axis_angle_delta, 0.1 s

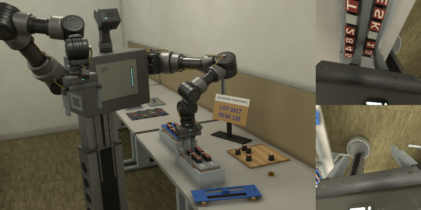R 421 -319 429, 0 0 -100, 0 -100 0, 110. L 367 209 100, 0 0 -100, -35 -94 0, 27. Base. Camera 1559 -852 750, -77 58 -26, 61 79 -6

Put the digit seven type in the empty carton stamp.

right position: 0.0 0.0 0.0
left position: 0.0 0.0 1.1
base: 0.0 0.0 0.0
